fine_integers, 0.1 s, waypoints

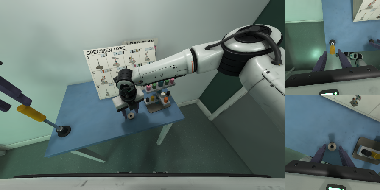R 411 64 837, 8 4 -100, 50 -86 0, 56. L 323 409 1055, 0 0 -100, 36 -93 0, 46. Base. Head 0 50. Camera 147 0 1307, 65 0 -76, 0 -100 0
41054,6434,83714,-30114,-8115,-1305,5565,32313,40881,105492,30887,5673,-39,4628,0,0,0,-14,8697

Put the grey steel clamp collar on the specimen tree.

40993,6490,81950,-30052,-8098,-1299,5565,32371,40891,105562,30905,5605,-51,4628,0,0,0,-51,8657
